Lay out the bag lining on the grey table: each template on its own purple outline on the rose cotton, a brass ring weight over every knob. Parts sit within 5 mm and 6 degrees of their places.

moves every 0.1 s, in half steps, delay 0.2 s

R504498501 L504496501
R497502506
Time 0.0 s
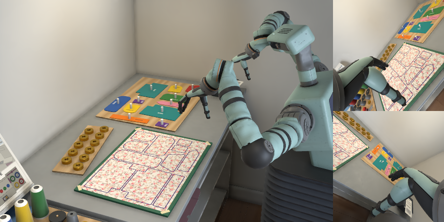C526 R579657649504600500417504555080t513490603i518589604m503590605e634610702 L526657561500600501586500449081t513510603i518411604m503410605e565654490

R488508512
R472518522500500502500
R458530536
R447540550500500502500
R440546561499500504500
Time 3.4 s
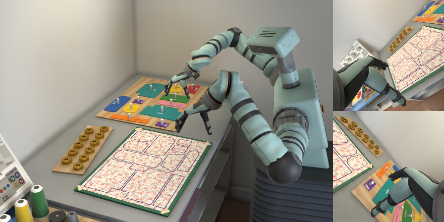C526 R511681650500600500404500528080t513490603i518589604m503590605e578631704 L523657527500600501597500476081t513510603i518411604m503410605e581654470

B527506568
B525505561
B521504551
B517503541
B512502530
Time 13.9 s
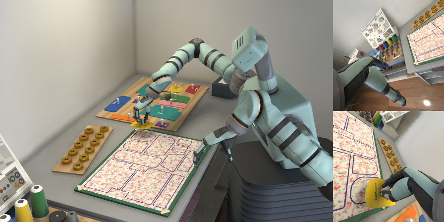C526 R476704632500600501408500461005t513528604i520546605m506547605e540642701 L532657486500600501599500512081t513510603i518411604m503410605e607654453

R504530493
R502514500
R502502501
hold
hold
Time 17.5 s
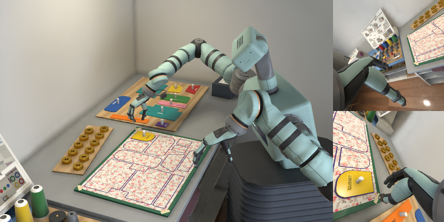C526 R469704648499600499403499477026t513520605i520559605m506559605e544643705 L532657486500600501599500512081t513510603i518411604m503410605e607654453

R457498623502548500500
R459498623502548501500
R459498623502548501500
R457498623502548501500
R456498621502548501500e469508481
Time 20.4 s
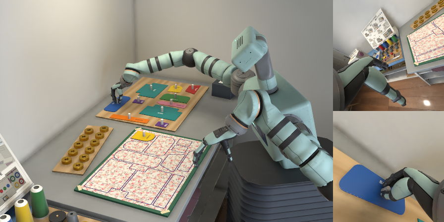C526 R442715713500600500421500561008t513529605i521549606m506550605e534653699 L532657486500600501599500512081t513510603i518411604m503410605e607654453

Rt500505498i499497498m499498498
Rm499499498
R504494499i499500499
R504480499500500498500
R503466497
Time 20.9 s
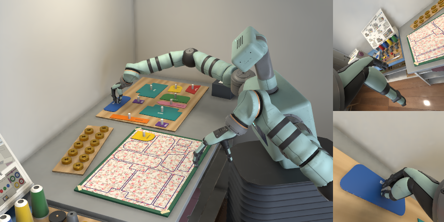C526 R442715713500600500421500561005t513530605i520546605m505549605e534653699 L532657486500600501599500512081t513510603i518411604m503410605e607654453

R502450491500498500500
R506442480500494500500
R512450454500484500500
R517466424500474500500
R522482398500464500500
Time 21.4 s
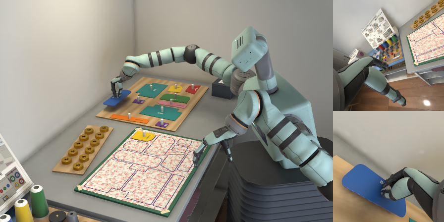C526 R443704709500600500419500558005t513531604i520547606m505549605e536649700 L532657486500600501599500512081t513510603i518411604m503410605e607654453

R525494379500458500500
R527496368498454499500
R526496367498454499500e496488493
R526498367498454499500
R526498367498454500500
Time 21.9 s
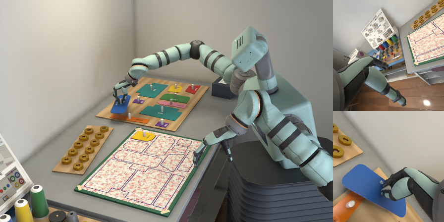C526 R450701679500600501403500525005t513531604i520547606m505549605e541644703 L532657486500600501599500512081t513510603i518411604m503410605e607654453

R527498368498454500500
R526496367498454499500
R528498366500454498500
R528498366500452500500
R526498367498452500500e455500455
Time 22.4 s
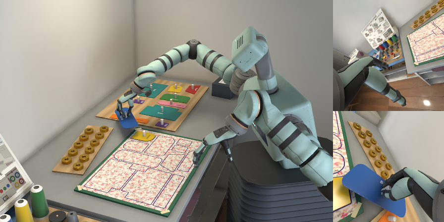C526 R458701644500600501401501483005t513531604i520547606m505549605e536643699 L532657486500600501599500512081t513510603i518411604m503410605e607654453

R527496368498454499500e453498447
R527496368498454499500
R527498368498454500500
R527506377498458500500
R523514388498460500500
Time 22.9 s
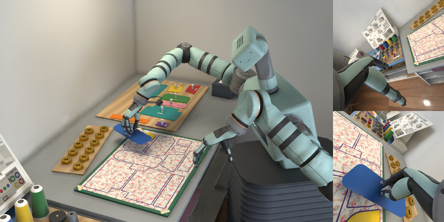C526 R467701608500600501418501443005t513531604i520547606m505549605e525642685 L532657486500600501599500512081t513510603i518411604m503410605e607654453

R517528416498470500500
R514540445498480500500
R508538473
R504528493
R502514501
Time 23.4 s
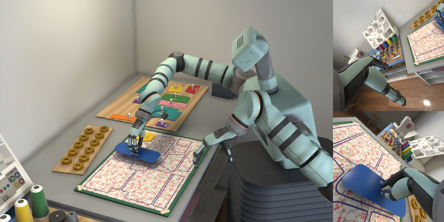C526 R473709585500600501437501422005t513531604i520547606m505549605e516648670 L532657485500600501599500512081t513510603i518411604m503410605e607654453

hold
hold
Rt499503499i500497499
hold
hold
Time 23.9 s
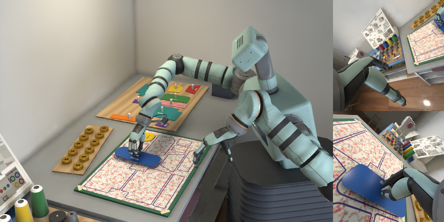C526 R473712584500600500437500422005t513530604i520547606m505549605e515650669 L532657486500600501599500512081t513510603i518411604m503410605e607654453

hold
R503498503
hold
hold
hold
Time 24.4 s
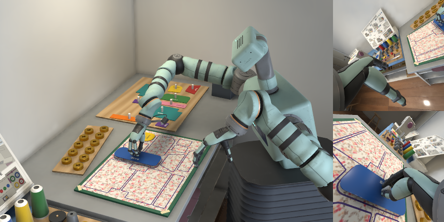C526 R473712584500600500437500422005t512530604i521546605m505549605e515650669 L532657486500600501599500512081t513510603i518411604m503410605e607654453

R503502503500498500500
R503506505500496500500
R501508506
R501506504500498500500
hold
hold
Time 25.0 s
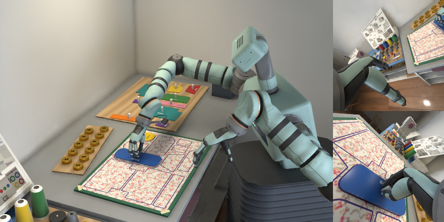C526 R473714585500600500439501421005t512530604i521546605m505549605e515651670 L532657486500600501599500512081t513510603i518411604m503410605e607654453

hold
R502498501498500500500t500502500i499499500m500499500
Rt501500500i500500501m500499500
R502500501t500499500i500501500m500501500
Rt500498500i500502500m500502500
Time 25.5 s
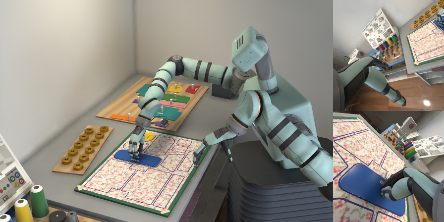C526 R473714585500600500439500421005t512530605i520546606m505549605e515652670 L532657486500600501599500512081t513510603i518411604m503410605e607654453

Rt500498500i500504500m500503500
R502496501t500497500i500504500m500503500
R502484501t500492500i500510500m500508500
R502470501i500509500
R502454501
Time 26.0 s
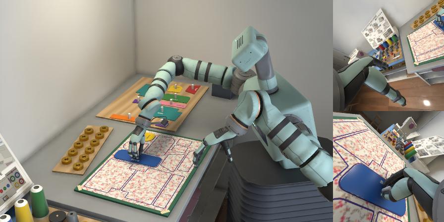C526 R473714585500600500439500421012t512526605i520550606m505553605e515652670 L532657486500600501599500512081t513510603i518411604m503410605e607654453

R502440501
R502430501t501499500
R502426501
R502428501e507466496
R502436501e515434486 Le500498500
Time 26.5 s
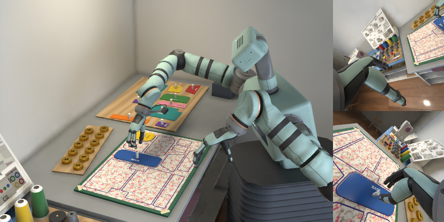C526 R473700585500600500439500421026t512520605i520559606m505559605e517645671 L532657486500600501599500512081t513510603i518411604m503410605e607654453

R502458501e518430479
R502476501e513454485
Re504484493
R501498504
hold
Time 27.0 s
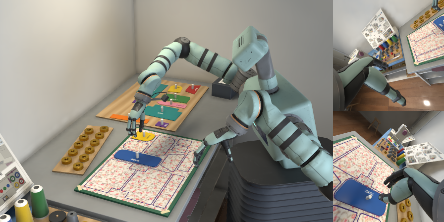C526 R473689585500600500439500421026t513520605i520559606m505559605e521630668 L532657486500600501599500512081t513510603i518411604m503410605e607654453

hold
hold
R504496499498502499500
R505496495491506496500
R506496488484510491500
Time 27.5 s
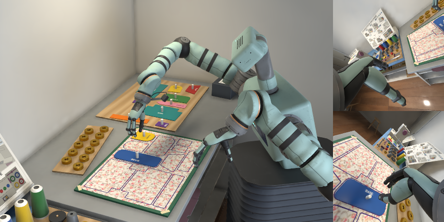C526 R473689585500600500439500421026t513520605i520559606m505559605e521630668 L532657486500600501599500512081t513510603i518411604m503410605e607654453

R506494482476516485500e496510501
R509490477468522479500
R510486471461526472500
R507480468453532466500
R502472467447538459500e494528512
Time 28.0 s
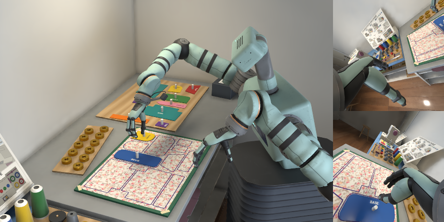C526 R475687579514597478427495431026t513520605i520559606m505559605e520632669 L532657486500600501599500512081t513510603i518411604m503410605e607654453

R499466469439542450500e494528510
R492456473433546444500
R481448482428548437500
R470442495422550428500
R459440510416552421500
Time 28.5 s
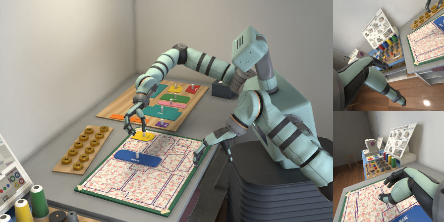C526 R475677569533558425407509465026t513520605i520559606m505559605e519640673 L532657486500600501599500512081t513510603i518411604m503410605e607654453

R447438529409552417500
R434442550403552410500
R425454575398552407500
R420468597390550407500e507548523
R419486619385550410500e512550526
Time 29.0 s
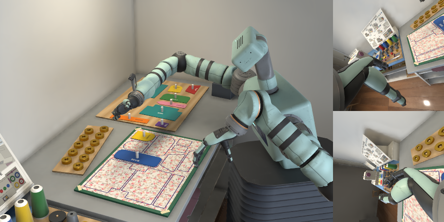C526 R458659574497466406426564479026t513520605i520559606m505559605e519651679 L532657486500600501599500512081t513510603i518411604m503410605e607654453

R425508637379548413500e514552525
R434530649374548418500e517550527
R445546661370550428500e518544526
R453548679367558439500e520536524
R464534706360570453500e522520524
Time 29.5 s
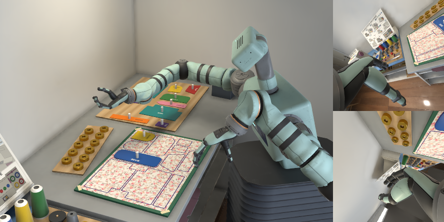C526 R433660611420441489468558425026t513520605i520559606m505559605e523663687 L532657486500600501599500512081t513510603i518411604m503410605e607654453

R484528721358580465500e522508524
R509528716362586479500e522502524
R533534694370588489500e521500522
R554538668383590499500e519498518
R567536645394590504500e521496518
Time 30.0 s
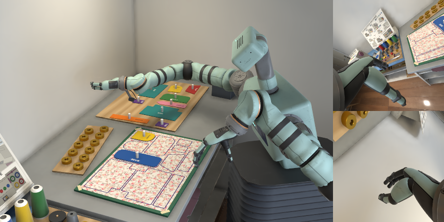C526 R427675674443535574418470451026t513520605i520559606m505559605e531667697 L532657486500600501599500512081t513510603i518411604m503410605e607654453

R575530618407588507500e520496516
R578522597418584511500e513496513
R578516580430580510500e515496513
R573510565443574509500
R568502552453568509500
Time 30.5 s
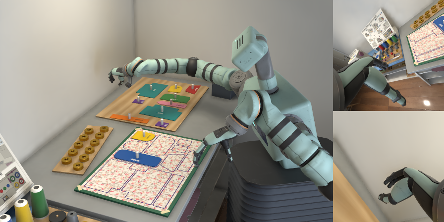C526 R447686705491590542421468553026t513520605i520559606m505559605e538665704 L532657486500600501599500512081t513510603i518411604m503410605e607654453

R563500541461560507500
R555496534468552505500
R548492528476544503500e503496503
R540490522480538503500e502502501
R533492517484530502500e502502501
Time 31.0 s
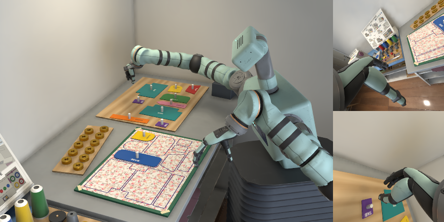C526 R461687715500599512459489591026t513520605i520559606m505559605e542663707 L532657486500600501599500512081t513510603i518411604m503410605e607654453

R526492513490522502500
R518492508494516501500
R512494506496508501500
hold
hold
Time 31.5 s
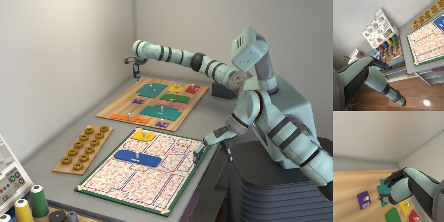C526 R468685719500600500481500598026t513520605i520559606m505559605e544662708 L532657486500600501599500512081t513510603i518411604m503410605e607654453

hold
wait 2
R503496497
R503496495
R501496498
hold
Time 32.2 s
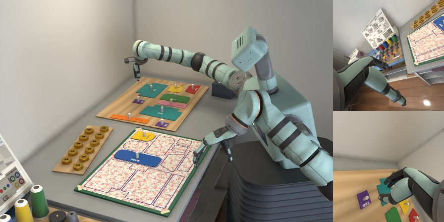C526 R468685719500600500481500598026t513520605i520559606m505559605e544661708 L532657486500600501599500512081t513510603i518411604m503410605e607654453

hold
R502502500
R504508499
R504516499
R502526500
R502542500e496526499
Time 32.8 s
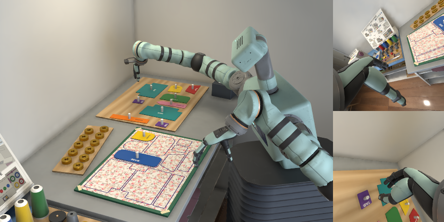C526 R468687719500600500481500598026t513520605i520559606m505559605e544662708 L532657486500600501599500512081t513510603i518411604m503410605e607654453

R502556501
R502562500
R502556500
R502540500
R504522499
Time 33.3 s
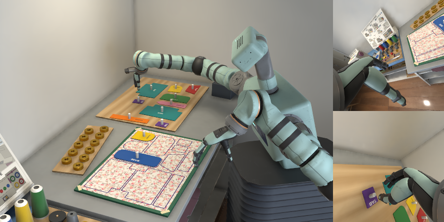C526 R468700719500600500481500598026t513520605i520559606m505559605e546668709 L532657486500600501599500512081t513510603i518411604m503410605e607654453

R504508499
hold
R502496500
hold
R502498500t500504500i500495500m500497500
R502514500t500506500i500493500m500495500
R502530500i500492500m500495500
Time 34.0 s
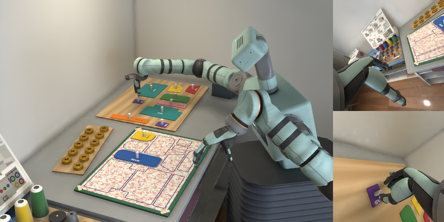C526 R468706719500600500481500598026t513520605i520559606m505559605e547670710 L532657486500600501599500512081t513510603i518411604m503410605e607654453

R502534500t500505500i500492499m500495500
R504530499t500505500i500492499m500495500
R504516499t500505500i499493500m500495500
Rt500505500i499495500m500494500
Rt500506500i499496500m500494500
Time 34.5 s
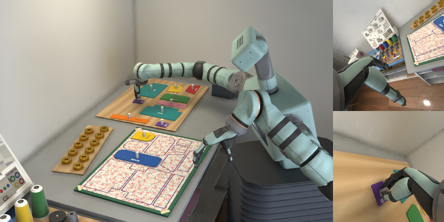C526 R468714719500600500481500598010t513527605i521548605m505552606e547673710 L532657486500600501599500512081t513510603i518411604m503410605e607654453

Rt500503499m500499499
Rt500505498i499497499m500499498
hold
R502494500
R502482500498502500500i500498499m500497499
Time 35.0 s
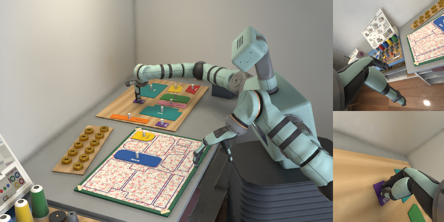C526 R468714719500600500481500598004t513530605i520544606m505549605e547673710 L532657486500600501599500512081t513510603i518411604m503410605e607654453

R502466500498500500500
R505450495500496500500
R507442488500490500500
R516452470500476500500
R525468449500458500500
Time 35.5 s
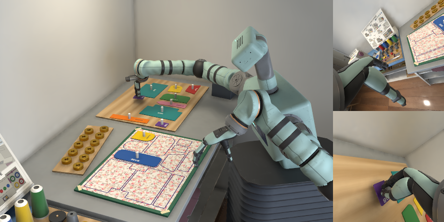C526 R468707718500600499479501598004t513530605i520543606m505550605e547671710 L532657486500600501599500512081t513510603i518411604m503410605e607654453

R535482430500444500500
R541492419500434500500
R542496414500428498500e556464520
R541498412498428499500e552452511
R543498410498428499500e546442504
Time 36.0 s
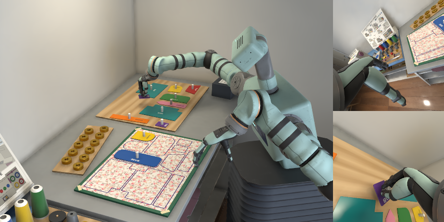C526 R477701701500600501437499577004t513530605i520543606m505549605e558661716 L532657486500600501599500512081t513510603i518411604m503410605e607654453

R542500406498426499500e537494508
R543498410498426499500e528554514
R544498416498428500500
R544496414498428500500
R543496412498428500500
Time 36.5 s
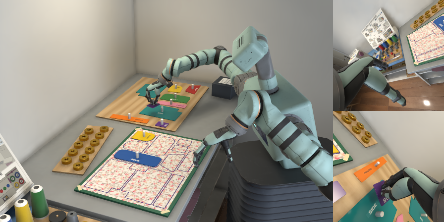C526 R489701677501600501402501520004t513530605i520543606m505549605e570657719 L532657486500600501599500512081t513510603i518411604m503410605e607653453

R543496410498426499500
R543498412498426499500
R543498412498426499500e476520495
R541498412498426500500e465520492
R541498410498428500500e454520488
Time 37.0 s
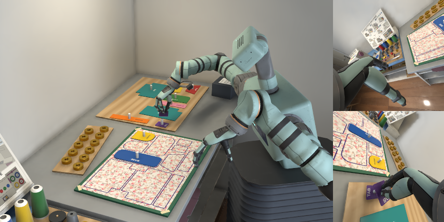C526 R501701654500600501411501454004t513530605i520543606m505550605e571666720 L532657486500600501599500512081t513510603i518411604m503410605e607653453

R541496410498428499500e440526481
R541496412498426499500e428540472
R543498410498426499500e420550463
R540504415498430499500e417554452
R535512422498436500500
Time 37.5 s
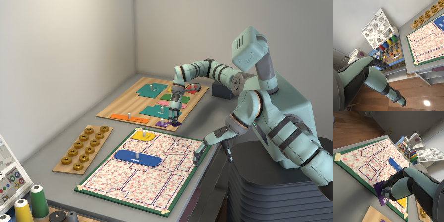C526 R513701630500600501461501408004t513530605i520543606m505550605e557672715 L532657486500600501599500512081t513510603i518411604m503410605e607654453

R527528440498452500500
R520538462500470500500
R512536483500484500500
R505528495
R502514500
